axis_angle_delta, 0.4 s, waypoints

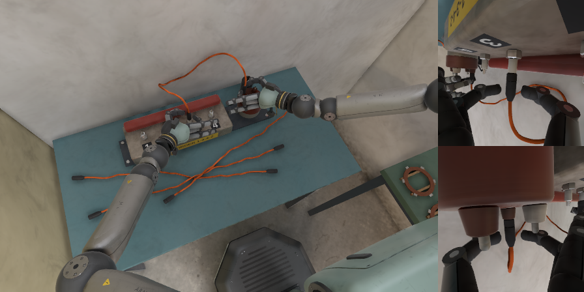R 712 -50 151, 78 54 -31, -57 82 1, 29, tips 0 -24 129, 23 100 131, 0 23 131, -23 100 131. L 688 162 127, 66 -66 -36, 71 71 -1, 29, tips 0 24 129, 23 -102 130, 0 -22 130, -23 -102 130. Base. Camera 223 284 927, 36 -20 -91, -37 -93 5

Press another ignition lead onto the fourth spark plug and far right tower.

right position: -3.0 -2.8 1.6; gripper: 2.9; thumb: 0.0 -0.1 -0.1; index: 0.0 0.3 -0.3; middle: 0.0 0.0 0.0; ring: 0.0 0.3 -0.3
left position: -2.9 2.5 1.6; gripper: 2.9; thumb: 0.0 0.0 0.0; index: 0.0 -0.1 -0.1; middle: 0.0 -0.1 0.0; ring: 0.0 -0.1 -0.1
base: 0.0 0.0 0.0
